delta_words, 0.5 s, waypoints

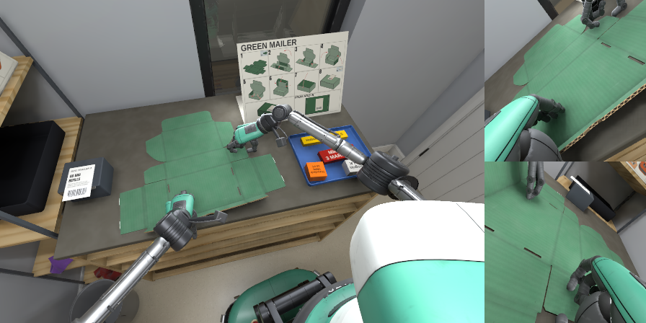R 2 679 486, -15 99 -1, -98 -15 -13, 20, tips 16 22 107, 17 71 108, 6 44 75, -10 40 66, -21 39 60. L -149 662 232, 0 100 -2, 23 -2 -97, 96, tips 15 13 123, 21 -106 124, 3 -107 125, -12 -107 122, -28 -103 103. Base. Camera 679, 1 84 55, 100 -1 0

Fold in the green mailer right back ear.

R left 6 up 1 near 2 tipnear 1 close 3t502503499i499500501m500500500r500500500l500500500 L down 7 near 2 tipnear 2 tipright 1t500499500i500500500m502504502r500500500l500499499 B500500500
